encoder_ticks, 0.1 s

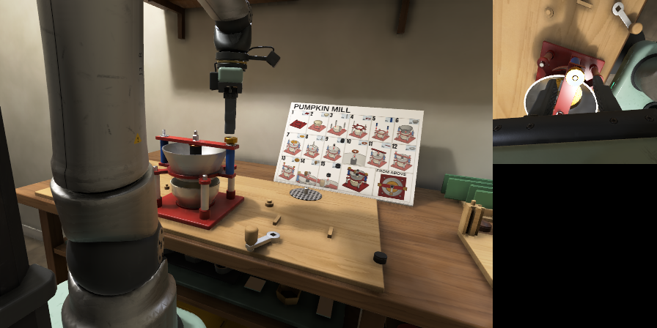R joints -31 -13 -25 113 -6 79 74, 360 -1 1034, 1 0 -100, -92 -40 0, 50. Torso joints 358. Base. Camera -199 -274 1117, 89 37 -26, 39 -92 5
1700,1895,1762,3331,1981,2948,2886,50,358,0,0,2048

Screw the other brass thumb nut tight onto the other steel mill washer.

1678,1894,1773,3297,1983,2985,2812,50,358,0,0,2048
